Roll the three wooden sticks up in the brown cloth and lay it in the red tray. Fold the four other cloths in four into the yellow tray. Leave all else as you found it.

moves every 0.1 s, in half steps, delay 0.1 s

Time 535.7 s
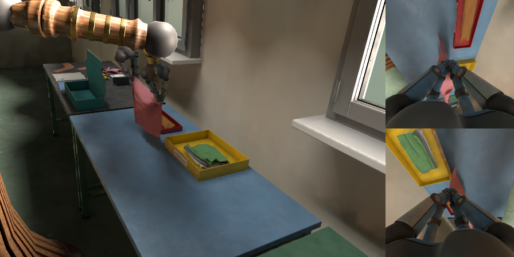C524 R470622614514597520418501557000t500491683i510501684m499511684r488498682e477537498 L426621694532595499525493597003t500509683i511497684m502486681r490499684e299554696

hold
hold
hold
hold
hold
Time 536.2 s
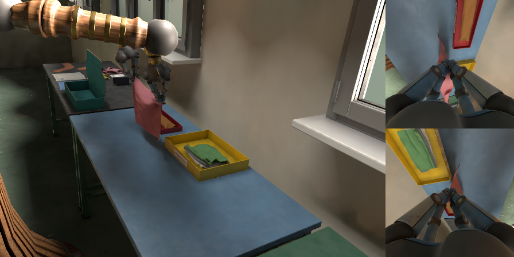C524 R471622614514597519415501553000t500491683i510501684m499511684r488498682e477537498 L427622695532595499525492597003t500509683i511497684m502486681r490499684e299554696

hold
hold
hold
hold
hold
hold
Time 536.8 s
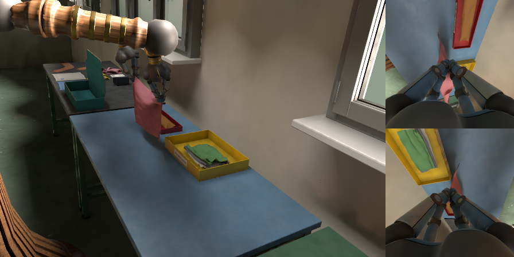C524 R471622614514597519416501553000t500491683i510501684m499511684r488498682e477537498 L427622695532595499525492597003t500509683i511497684m502486681r490499684e299554696

hold
R512502503498496500500 L509502504502500502500
R523508507498492500500 L522508511
R530516511498490502500 L530514513502500500500e540496502
R532522511498490502500 L528520514504500501500
R519524506498490502500 L517524508506500501500
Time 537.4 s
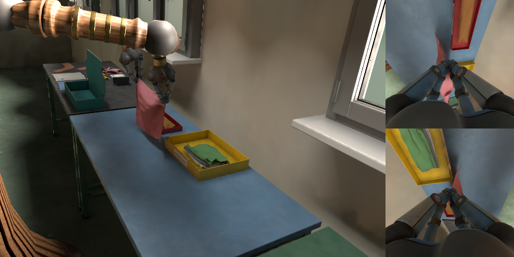C524 R476625616512598518412502548000t500491683i510501684m499511684r488498682e477537500 L432625698531595500525492596003t500509683i511497684m502486681r490499684e304554697

R504526499498488502500 L504526499
R493528492498490502500 L489526494503500497500
R483530486497492503500 L478530489
R477532483497494505500e496520501 L472534486503500497500
R476534480497494505500e496520501 L472534486503498497500
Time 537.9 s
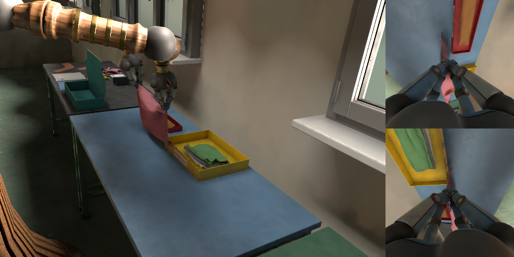C524 R475634615507599516408500540000t500491683i510501684m499511684r488498682e476542502 L431634697532595502525489596003t500509683i511497684m502486681r490499684e304558696

R477534483497494505500e495518503 L473532484
R477530483497496505500 L473530484503500497500
R475528482497496505500 L473528484
R473528482497498505500 L471526484501500496500
R473526482496498507500 L471524482501500496500
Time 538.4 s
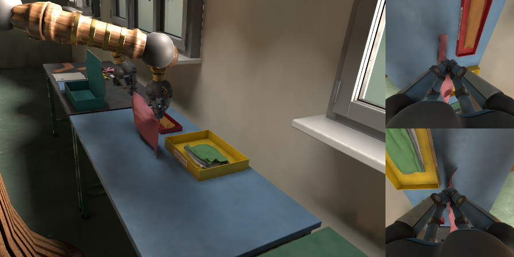C524 R469643611501599512407497536000t500491683i510501684m499511684r488498682e475547501 L423643694534594504524486596003t500509683i511497684m502486681r490499684e296564692

R471524482496496507500 L469524483503498497500
R471524482497498505500 L469526481
R471526482497498505500 L469526481501500496500
R473526482496496507500e495516503 L469524481503500497500
R473526482496496507500e495514503 L469524483503500497500
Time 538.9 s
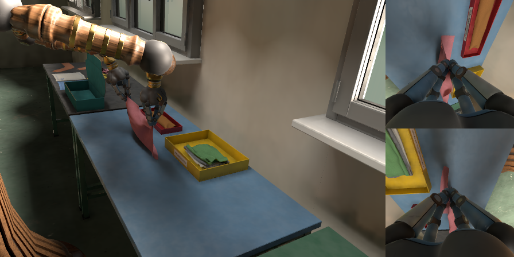C524 R461651607495599509406492533000t500491683i510501684m499511684r488498682e474552500 L415651690538592506523484596003t500509683i511497684m502486681r490499684e285570687

R473524482496498507500e495516505 L469526481
R473526482496498507500 L469526481502500498500
R475526482496496507500 L471524484504500499500
R475526484496496507500 L471524482502500498500
R473526484497498505500 L469526481502498498500
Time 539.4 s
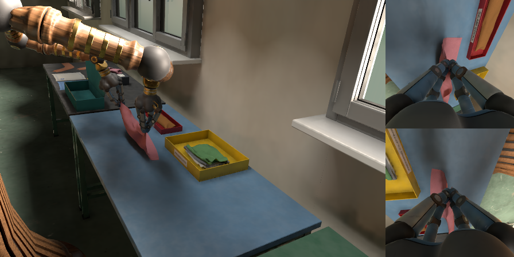C524 R453658602488599505406487531000t500491683i510501684m499511684r488498682e473557499 L407658686540591509523481596003t500509683i511497684m502486681r490499684e276575682

R473526484497498505500 L469526481502498498500
R475524482498496508500 L469524481502500498500
R475526482498496508500 L471524484505500497500
R475526482496498507500 L471526484
R475526484496498507500e492516507 L469526481502500498500
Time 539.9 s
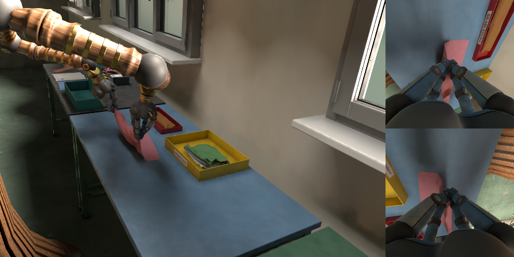C524 R446666598481598502406481529000t500491683i510501684m499511684r488498682e471563498 L399666681542590512521478595003t500509683i511497684m502486681r490499684e268580676

R475526484496496507500e492514509 L471526482502500498500
R475526484496496507500e490520508 L471526484502500498500
R475528484496498507500e491522506 L471526484502500498500e483496494
R475528484496500507500 L471526482502500498500e488480508
R477528485496500509500 L471528484500500498500e493474513
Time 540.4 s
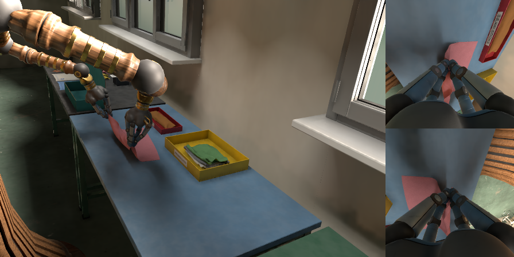C524 R439674594474596497407475527000t500491683i510501684m499511684r488498682e468568499 L391674677543589513521476595003t500509683i511497684m502486681r490499684e260582671

R479528485496498509500 L471528484500500498500e494478511
R478526487494498507500 L475524484e491490504
R482520488497500505500 L479520485500500498500e495492503
R486514489497500505500 L484514490e500486510
R490510492 L487508493e506486511
